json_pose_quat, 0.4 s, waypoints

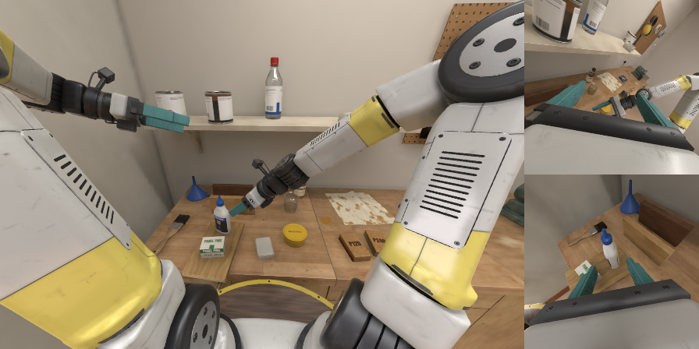R 456 113 174, 31 63 -71, 90 -44 0, 64. L 441 256 464, 45 -83 -34, -77 -55 33, 110. Camera -45 5 562, 89 5 -45, 5 -100 0
{"right": {"position": [0.456, 0.113, 0.174], "rotation": [0.202, -0.784, -0.489, -0.326], "gripper": 0.064}, "left": {"position": [0.441, 0.256, 0.464], "rotation": [0.377, 0.766, -0.286, 0.435], "gripper": 0.110}}

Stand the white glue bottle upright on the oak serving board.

{"done": true}
